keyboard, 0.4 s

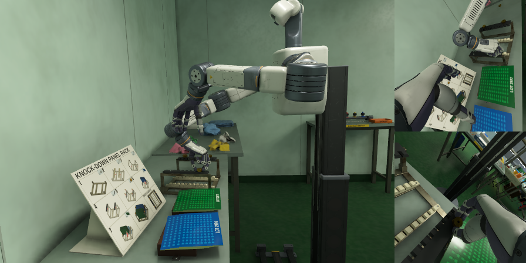R -8 383 1281, 0 100 0, 100 0 7, 20, tips 14 29 124, 24 65 124, 6 64 124, -10 40 66, -22 39 59. L -27 162 1023, 0 100 1, 57 1 -82, 96, tips 15 12 123, 21 -106 124, 4 -106 125, -13 -107 122, -28 -104 102. Base. Camera 1336, -1 16 99, 100 5 0

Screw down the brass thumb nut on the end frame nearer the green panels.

R> s1 e47 x20 thumb 4 25 -16 index -2 -15 -6 middle -1 -12 -6 ring 0 0 -4 little 1 1 -4
